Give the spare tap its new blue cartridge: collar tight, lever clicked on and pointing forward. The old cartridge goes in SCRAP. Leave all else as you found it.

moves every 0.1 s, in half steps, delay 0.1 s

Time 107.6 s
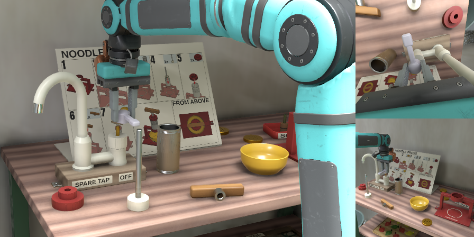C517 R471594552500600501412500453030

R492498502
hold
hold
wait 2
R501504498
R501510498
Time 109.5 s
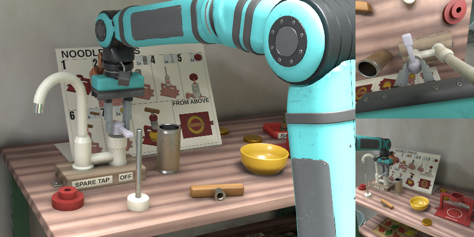C517 R469602553500600500411500454030

R501506498
R501498498
R501494498
hold
hold
R501492498500500500522
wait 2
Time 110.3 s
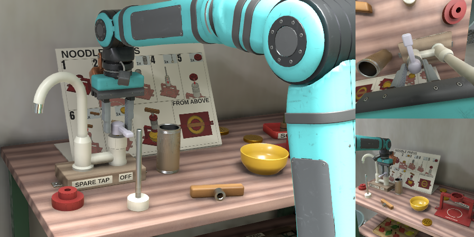C517 R469601553500600500411500454051

hold
hold
R501488498
R501478498
R501466498
R503456495
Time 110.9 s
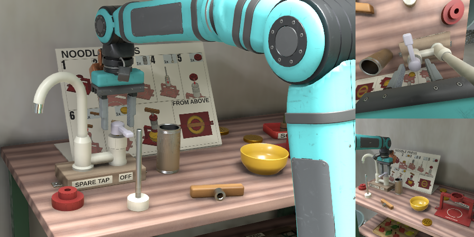C517 R469599553500600500411500454052

R509440482
R517426468
R527418449
R532420440
R527436444
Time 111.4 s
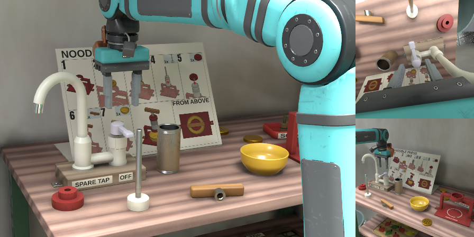C517 R474582545500600500411500454052

R520456458
R509478478
R505492491
hold
hold
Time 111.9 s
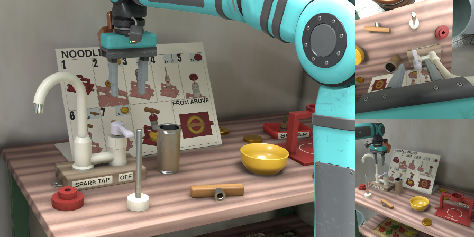C517 R476576540500600500411500454052

hold
hold
hold
hold
hold
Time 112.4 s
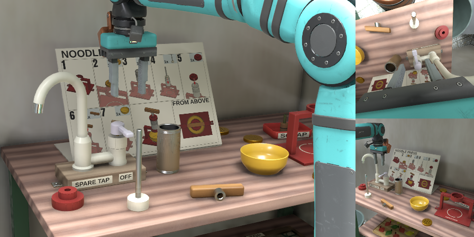C517 R476576540500600500411500454052

hold
hold
hold
hold
hold
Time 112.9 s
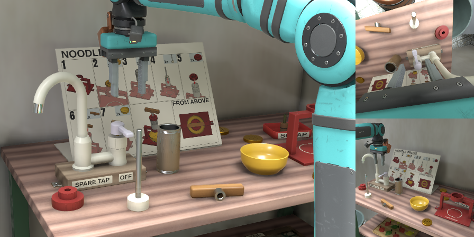C517 R476576540500600500411500454052

done
